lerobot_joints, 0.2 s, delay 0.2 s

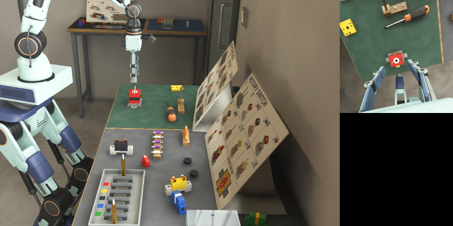R joints -24 16 1 116 0 49 9, 405 176 139, 0 0 -100, 29 -96 0, 76. Torso joints 366. Base. Camera 958 -1170 681, -25 86 -45, 96 29 2
{"j1.pos": -23.9, "j2.pos": 15.8, "j3.pos": 1.3, "j4.pos": 115.7, "j5.pos": -0.4, "j6.pos": 48.7, "j7.pos": 8.6, "grip.pos": 55, "t1.pos": 365.7, "forward.pos": 0.0, "left.pos": 0.0, "turn_left.pos": 0.0}

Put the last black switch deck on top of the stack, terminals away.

{"j1.pos": -23.9, "j2.pos": 15.8, "j3.pos": 1.3, "j4.pos": 115.8, "j5.pos": -0.4, "j6.pos": 48.6, "j7.pos": 8.6, "grip.pos": 55, "t1.pos": 365.7, "forward.pos": 5.1, "left.pos": -15.8, "turn_left.pos": 0.0}
